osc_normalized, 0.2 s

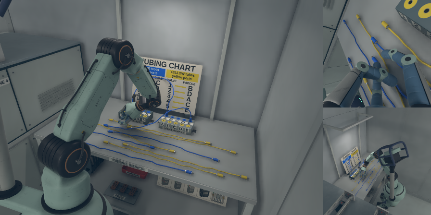R 446 48 73, 2 76 -65, 8 -65 -75, 29, tips 0 29 102, 17 9 147, -17 9 147. Base. Camera -447 -423 712, 84 23 -49, 28 -96 4

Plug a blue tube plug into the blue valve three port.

[-0.017, 0.148, -0.075, 0.006, 0.090, -0.012, 0.60, 0.000, 0.000, 0.000, 0.000, 0.000, 0.000, 0.000, 0.000, 0.000, 0.000, 0.000, 0.000]
